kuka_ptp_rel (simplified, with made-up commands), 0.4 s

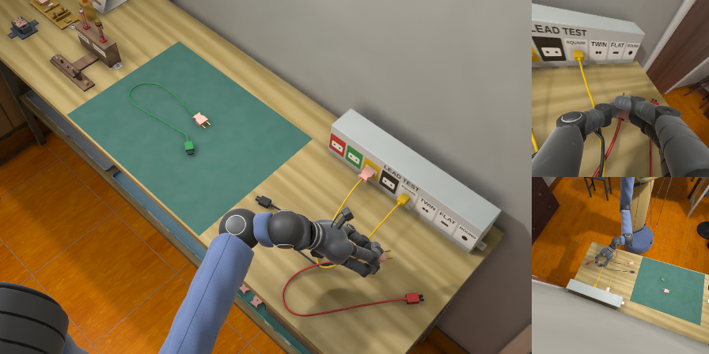R joints -1 4 24 107 70 -51 54, 505 -755 81, 14 -77 -63, -91 -34 22, 1, tips 0 -12 177, 15 0 170, -15 24 178. Torso joints 894. Base. Camera -94 -513 1261, 56 0 -83, 0 -100 0

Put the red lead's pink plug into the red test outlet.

PTP_REL {A1 1.34, A2 0.41, A3 -3.65, A4 -0.90, A5 -8.72, A6 -2.15, A7 1.26}
GRIP(0.0)
